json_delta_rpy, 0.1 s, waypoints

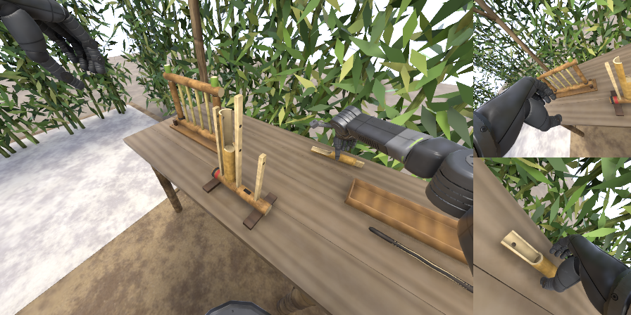R 711 -402 38, -14 -22 -97, 86 -52 0, 57, tips 15 11 124, 21 83 126, 4 83 125, -12 84 121, -27 86 109. L 462 299 412, 25 -4 -97, -95 17 -26, 35, tips 15 -22 125, 21 -71 125, 4 -72 125, -13 -72 121, -28 -74 110. Base. Camera 165 6 490, 74 5 -68, 6 -100 -1

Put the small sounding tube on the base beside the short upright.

{"right": {"position": {"x": -0.4, "y": -0.5, "z": -17.7}, "rotation": {"roll": 0.0, "pitch": -0.4, "yaw": 0.0}, "grip": 0.59, "thumb": {"thumb_x": 0.2, "thumb_y": -0.4, "thumb_z": 0.0}, "index": {"index_x": 0.5, "index_y": 0.3, "index_z": 0.0}, "middle": {"middle_x": 0.0, "middle_y": -0.6, "middle_z": 0.0}, "ring": {"ring_x": 0.0, "ring_y": 0.2, "ring_z": 0.0}, "little": {"little_x": -0.1, "little_y": 0.0, "little_z": 0.0}}, "left": {"position": {"x": -0.2, "y": 0.3, "z": 0.2}, "grip": 0.37, "thumb": {"thumb_x": 0.1, "thumb_y": 0.1, "thumb_z": -0.3}, "ring": {"ring_x": 0.0, "ring_y": 0.4, "ring_z": 0.7}, "little": {"little_x": -0.1, "little_y": -0.1, "little_z": 0.0}}, "base": {"forward": 0.1, "left": -0.1, "turn_left": 0.0}}
